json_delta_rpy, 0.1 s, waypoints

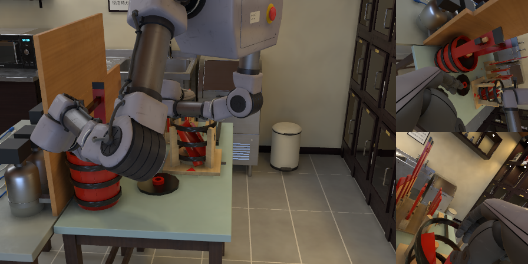R 407 -388 251, 15 -38 -91, 13 -91 40, 22, tips 15 28 125, 22 66 125, 5 65 125, -11 40 66, -27 38 59. L 278 163 363, -30 -95 -8, -72 17 67, 96, tips 15 12 123, 26 -105 124, 5 -106 125, -16 -106 122, -40 -102 103. Base. Camera -507 950 795, 49 -79 -37, -85 -53 0

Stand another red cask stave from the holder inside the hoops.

{"right": {"position": {"x": -6.1, "y": 1.2, "z": -6.8}, "rotation": {"roll": -0.6, "pitch": -1.9, "yaw": -8.5}, "grip": 0.24, "thumb": {"thumb_x": 0.1, "thumb_y": 0.1, "thumb_z": 0.0}, "index": {"index_x": 0.1, "index_y": -0.1, "index_z": 0.0}, "middle": {"middle_x": 0.0, "middle_y": -0.1, "middle_z": 0.0}, "ring": {"ring_x": -0.4, "ring_y": -0.1, "ring_z": -0.4}, "little": {"little_x": 0.1, "little_y": -0.6, "little_z": -0.6}}, "left": {"position": {"x": 0.1, "y": 0.2, "z": 0.1}, "rotation": {"roll": 0.1, "pitch": 0.1, "yaw": 0.1}, "thumb": {"thumb_x": -0.1, "thumb_y": -0.1, "thumb_z": 0.0}, "index": {"index_x": 0.0, "index_y": 0.1, "index_z": 0.0}, "middle": {"middle_x": 0.0, "middle_y": 0.1, "middle_z": 0.0}}, "base": {"forward": 0.1, "left": 0.1, "turn_left": 0.0}}
